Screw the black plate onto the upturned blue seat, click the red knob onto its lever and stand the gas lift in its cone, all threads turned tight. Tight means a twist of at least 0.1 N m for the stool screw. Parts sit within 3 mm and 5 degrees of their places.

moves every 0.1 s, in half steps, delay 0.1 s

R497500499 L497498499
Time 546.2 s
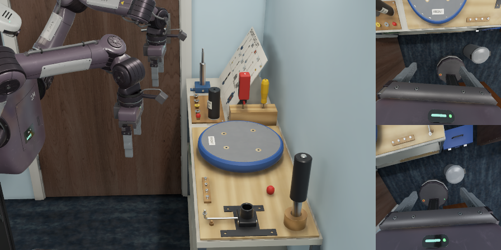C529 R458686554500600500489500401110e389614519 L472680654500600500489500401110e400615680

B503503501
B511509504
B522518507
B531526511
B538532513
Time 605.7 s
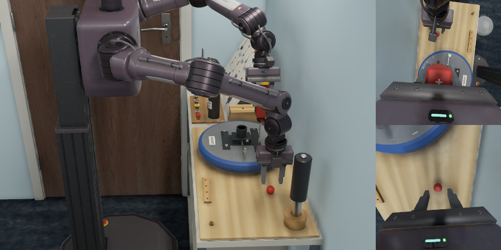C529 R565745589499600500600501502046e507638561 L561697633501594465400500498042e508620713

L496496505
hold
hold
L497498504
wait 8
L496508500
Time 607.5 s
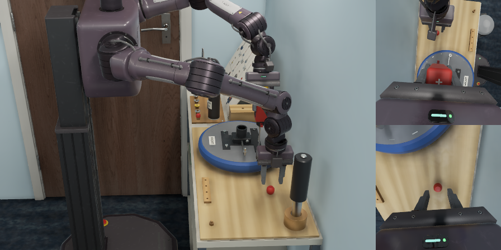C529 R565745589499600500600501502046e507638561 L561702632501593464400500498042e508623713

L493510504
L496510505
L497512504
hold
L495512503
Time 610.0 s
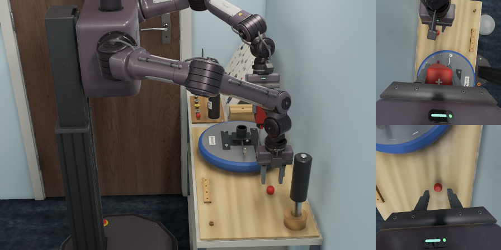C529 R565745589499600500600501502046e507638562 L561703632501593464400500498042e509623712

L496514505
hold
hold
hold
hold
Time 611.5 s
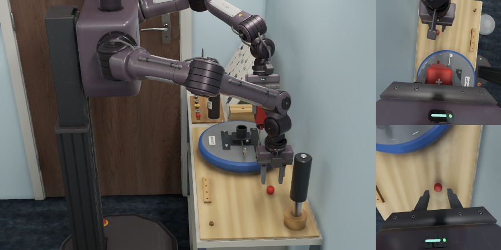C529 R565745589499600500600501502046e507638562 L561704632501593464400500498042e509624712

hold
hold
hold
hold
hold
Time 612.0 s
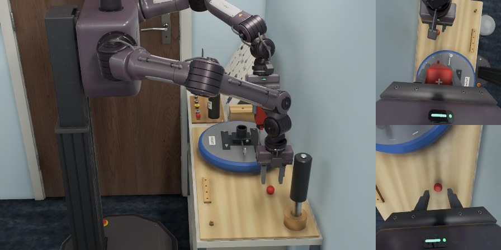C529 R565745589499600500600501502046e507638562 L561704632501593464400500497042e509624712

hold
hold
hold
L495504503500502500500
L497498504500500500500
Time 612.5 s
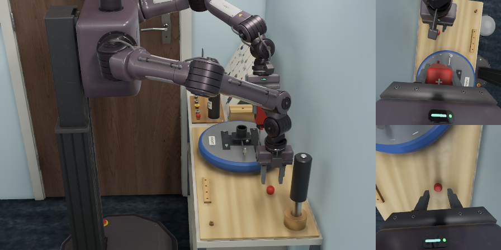C529 R565745589499600500600501502046e507638562 L561704632501593464400500496042e509624713

L497484502
L490468503e495480496
L459448509e491466521
L425444517e490466547
L403466520500502500500e490480556
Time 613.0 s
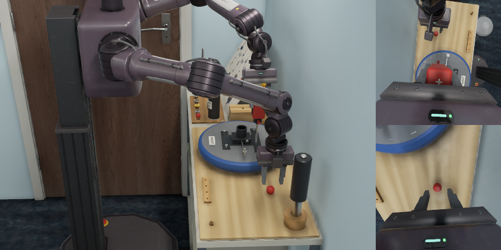C529 R565745589499600500600501502046e506637561 L553696634501593464400500497042e507618719

L401484519e491490553
L410500516501502502500
L427510513
L455514509
L480510505
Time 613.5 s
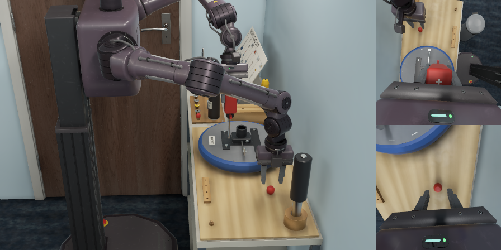C529 R565745589499600500600501502046e507638562 L532696637501594465400500498042e505618731

L492506502
hold
hold
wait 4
L500510504499502498500
L500520504
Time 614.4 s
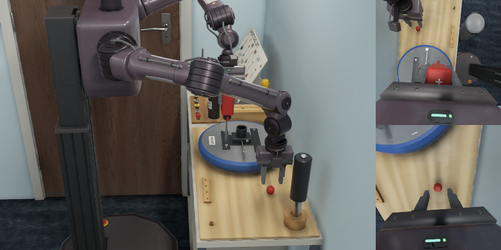C529 R565745589499600500600501502046e507638561 L532697637501593465400500498042e505619731

L500520504
L499514503
L497512502
L497510502
L497508504
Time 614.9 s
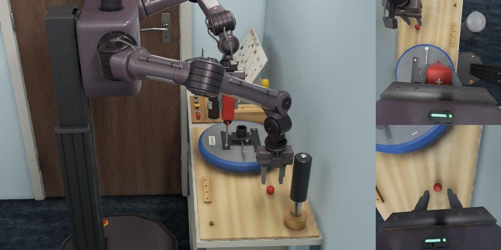C529 R565745589499600500600501502046e507637561 L532702637501593464400500499042e506621731

L497510504
hold
L499512503
hold
hold
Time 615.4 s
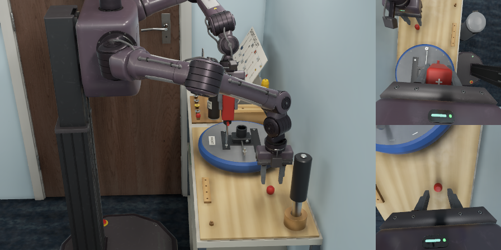C529 R565745589499600500600501502046e507638562 L532702637500593464400500499042e506621731

hold
hold
L497512502
hold
hold
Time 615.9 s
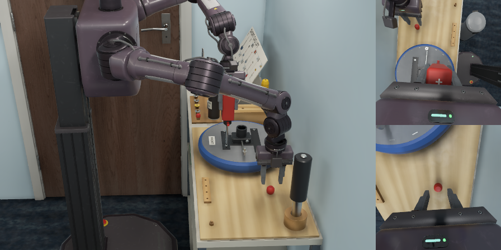C529 R565745589499600500600501502046e507638562 L532703637500593464400500499042e506621731

hold
hold
L497512504
hold
hold
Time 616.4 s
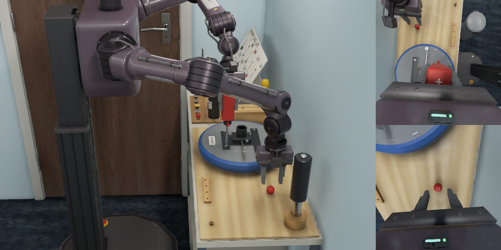C529 R565745589499600500600501502046e507638562 L532703637500593464400500499042e506622731

hold
hold
L497512502
hold
hold
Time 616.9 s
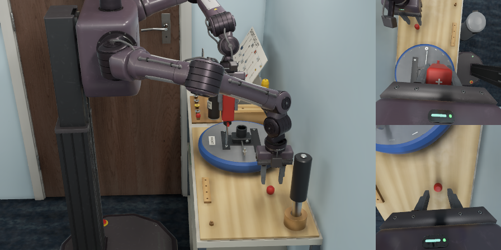C529 R565745589499600500600501502046e507638562 L532703637501593464400500499042e506622731

hold
hold
hold
L497512504
hold
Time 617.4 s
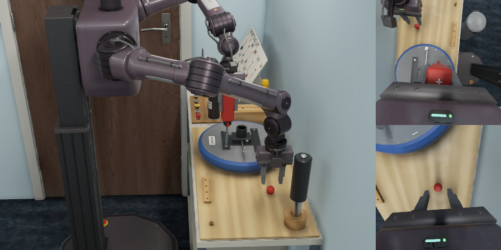C529 R565745589499600500600501502046e507638562 L532703637501593464400500499042e506622731

hold
hold
hold
L498512501
hold
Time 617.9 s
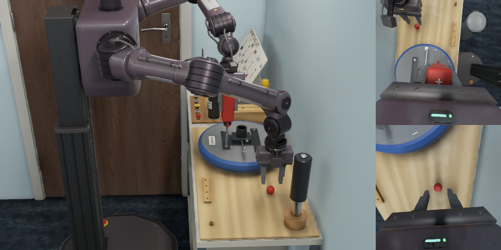C529 R565745589499600500600501502046e507638562 L532704637500593464400500499042e506622731

hold
hold
hold
hold
hold
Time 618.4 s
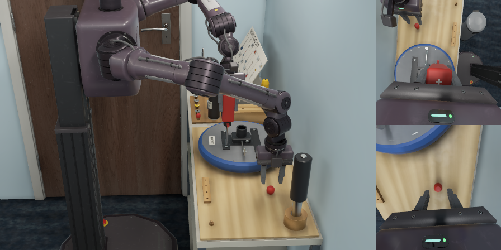C529 R565745589499600500600501502046e507638562 L532704637501593465400500498042e506622730

hold
hold
hold
hold
hold
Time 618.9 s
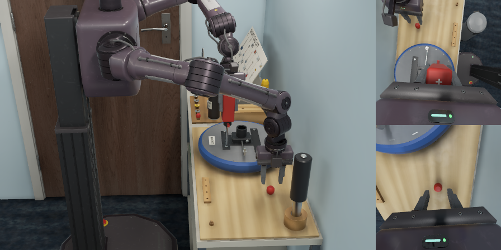C529 R565745589499600500600501502046e507638562 L532704637501594465400500497042e506622730

L497506502499502498500
L499498503500500500500
L498486501
L498470508
L496452534e484472529
L494452567501502497500e475470553
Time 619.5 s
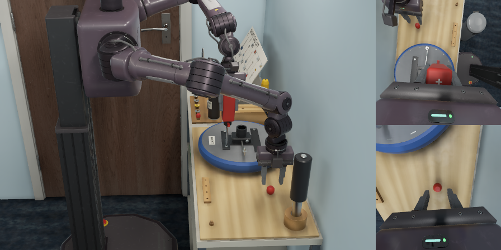C529 R566745589499600500600501502046e507638561 L533700638501593464400499497042e505619734

L493472586e472486568
L495490590500502500500e470498569
L496502575e474504556
L497506557e481508540
L497504531e489504522
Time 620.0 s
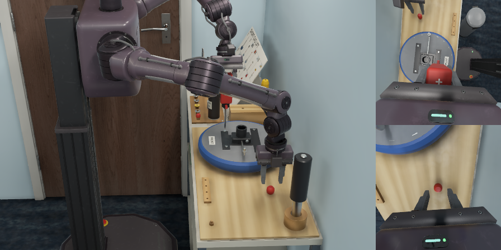C529 R565745589499600500600501502046e507638562 L532696659501593464400500498042e497618751

L495504516
hold
hold
hold
hold
hold
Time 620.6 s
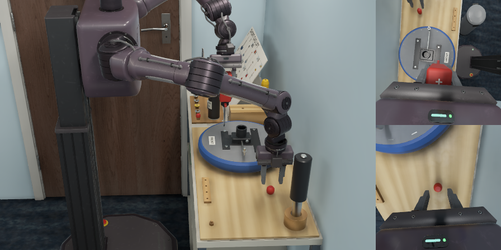C529 R565745589499600500600501502046e507638561 L532697662501594465400500498042e496618752

L498498501
hold
hold
L498496501
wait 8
R497512502 L499510503
R497528502501502497500 L500522504
R495538503 L499522503
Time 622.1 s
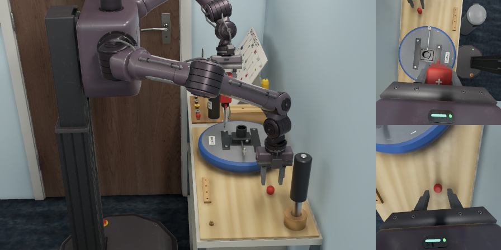C529 R565748589500600500600500502046e507640562 L532700663501594465400500498042e496620752

R497536502 L499514503
R497526502 L497510502
R497514502500500500460 L497510502
R497504502500500500460 L497510502
R499500503500500500460
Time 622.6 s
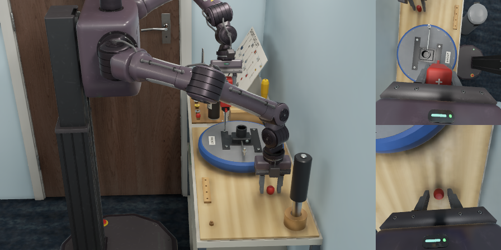C529 R564755589500600500600500501046e508643563 L532702662501593464400500498042e497621752

L499512503
R500498500500500500460
L497512502
R498498501
L497512502
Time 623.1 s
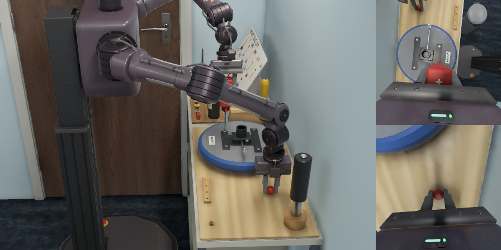C529 R565755589500600500600500501024e508643563 L532703662501594465400500498042e497621752

hold
L497512504
R498496501
R498480501 L497512502
R498462501 L497512502
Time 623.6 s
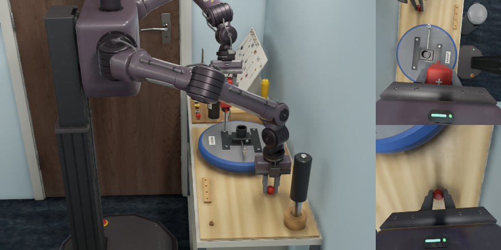C529 R565753589500600500600500501024e507643563 L532703662501593464400500498042e497621752

R500452500
R498454501
R498466501 L497512504
R498482501
R498492501
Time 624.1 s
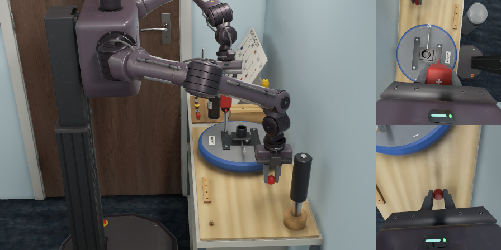C529 R565744589500600500600500501024e506638560 L532703663501593464400500498042e497622752

L497512502
L497512502
hold
hold
L497512504
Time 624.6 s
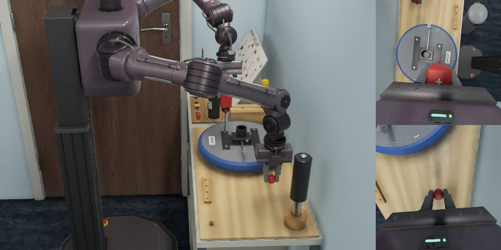C529 R565744589500600500600500501024e506638560 L532703662501594465400500498042e497622752

hold
L497512502
L497512502
hold
hold
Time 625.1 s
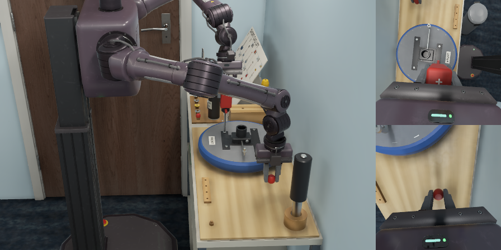C529 R565744589500600500600500501024e506638560 L532704662501594465400500498042e497622752

L497512504
hold
hold
L497512502
hold
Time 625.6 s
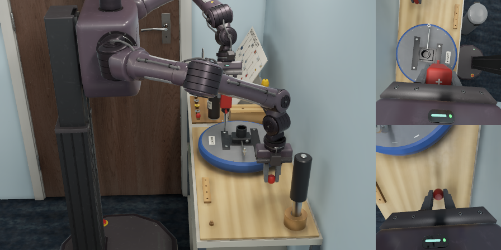C529 R565744589500600500600500501024e506638560 L532704663501593464400500498042e497622752

hold
hold
hold
hold
hold
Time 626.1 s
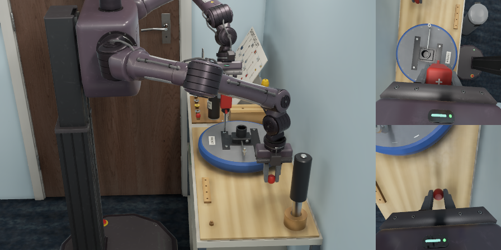C529 R565744589500600500600500501024e506638560 L532704662501593464400500497042e497622752

hold
hold
hold
hold
L497506502500502500500
R497496504 L497500502500500500500
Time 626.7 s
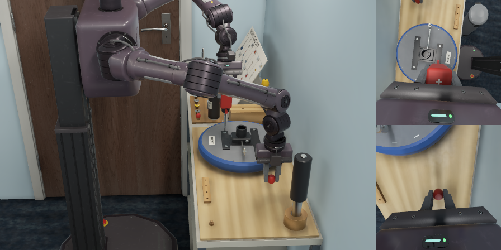C529 R565744589500600500600500501024e506638560 L533704662501593464400500496042e497622752

R488480520 L497486502
R477460540e498474501 L499472507
R463444562 L514464538e484480516
R452438577 L529470573e475484533
R451440585 L538486589500502500500e474494535
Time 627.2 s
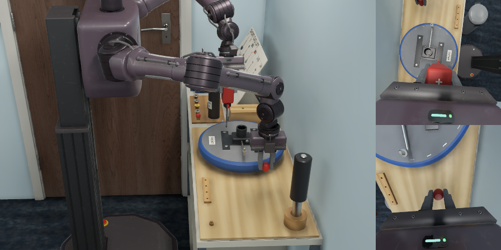C529 R558733602501600500600499501024e505631560 L536699670501593464400500497042e493619756

R455446583 L542494591e477498529
R459454574 L543496588e480500525
R464462563 L542496587502500499500e483498519
R475478541 L539498586e487500514
R485490522 L538498584502502499500e494498506
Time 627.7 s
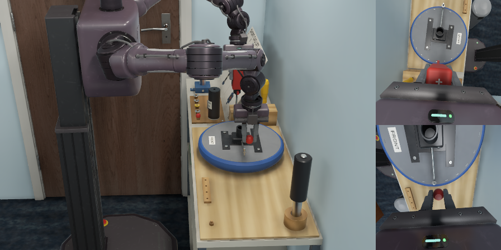C529 R548722620500600500600500501024e506626564 L548698695501594465400500498042e487619764

L535500574e498498501
L529500560502500499500e503498496
L516502537
R497500499 L505502518
hold
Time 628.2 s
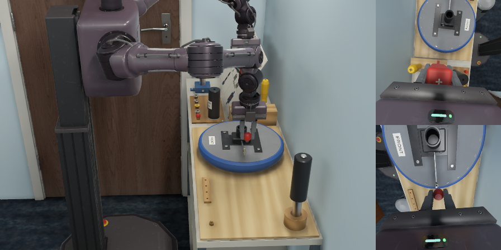C529 R547722621500600500600500501024e507626564 L555699709500594465400500498042e486619765

L498496501
hold
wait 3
R496498497 L496498497
L495496496
hold
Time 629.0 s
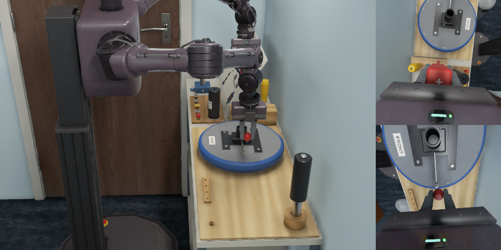C529 R547722621500600500600500501024e507626564 L555699709501594465400500498042e486619765

L497496499
hold
hold
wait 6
R495514498 L497506499
R493528499 L497518499
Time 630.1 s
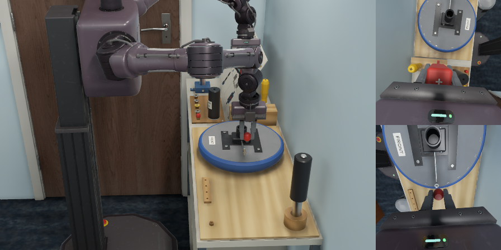C529 R547723621500600500600500501024e507627564 L555700709501594465400500498042e486619765

R491536500 L498530501
R491536500 L500538500
R493530499 L497542499
R495522498 L495542498
R497516499 L497540499
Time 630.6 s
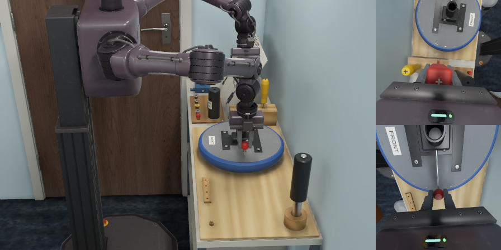C529 R546732621500600500600500501024e508631565 L555711709501594466400500498042e488624765

R497516499 L497536499
R497518499 L497526499
R497524499 L497516499
R497530499 L499508498
R497532499 L499504498501500502500
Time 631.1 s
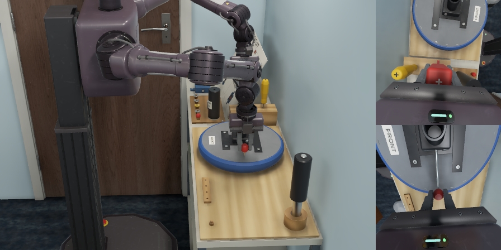C529 R546733621501600500600499501024e508632565 L554718709502594466400501498042e489628765

hold
hold
R496532497
hold
hold
R496526497500500500500 L501500497501500502524
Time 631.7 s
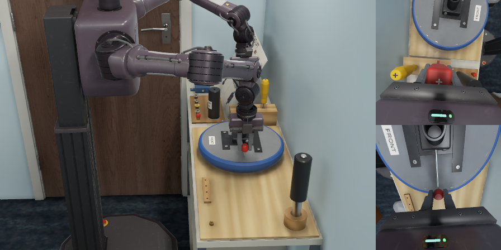C529 R546733621501600500600499501024e508632565 L554718709502594466400501498042e490628764

R496518497
R496510497
R497502499
R497498499
R497496499
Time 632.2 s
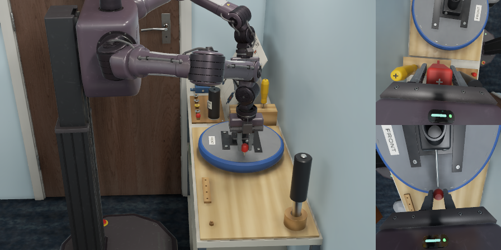C529 R546733621501600500600499501024e508632565 L555719709501594466400500498066e490628764

hold
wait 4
R497496499500500500519
hold
hold
hold
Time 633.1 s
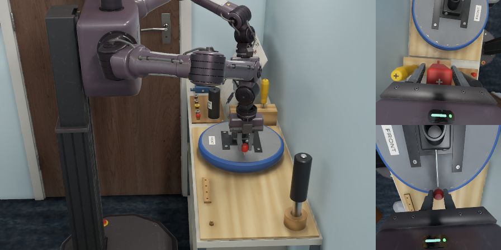C529 R546733621501600500600499501037e508632565 L555718709501594466400500498066e489628764

hold
hold
R497486499 L497484499e502486495
R497460499501502497500 L497458499
R501434493503510496504 L496432500
